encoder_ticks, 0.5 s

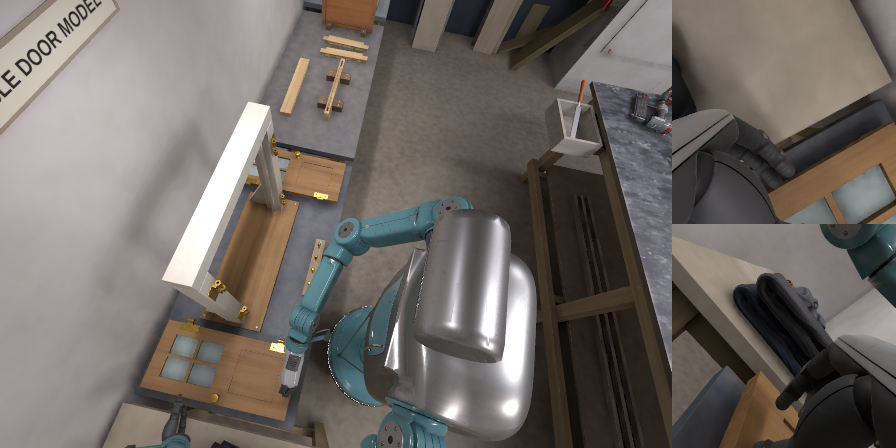R joints 55 -3 -92 78 63 -24 -26, 323 243 69, 9 39 -92, -14 92 37, 19, tips 15 23 125, 15 71 125, 6 43 74. L joints 36 45 -17 76 59 -78 113, 571 389 122, 47 -71 -53, 4 -58 81, 46, tips 15 -17 124, 21 -77 126, 4 -78 125. Torso joints 325. Base. Camera 269 191 1098, 9 -44 -89, -94 -34 7
2673,2015,1007,2932,2770,1774,1754,19,15,23,125,15,71,125,6,43,74,2460,2557,1858,2916,2723,1166,3338,46,15,-17,124,21,-77,126,4,-78,125,325,0,0,2048

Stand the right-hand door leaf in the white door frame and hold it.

2660,2003,982,2880,2824,1813,1690,22,15,20,124,15,72,126,6,43,74,2443,2535,1858,2878,2720,1210,3308,46,15,-16,124,21,-77,126,4,-78,125,324,0,0,2048
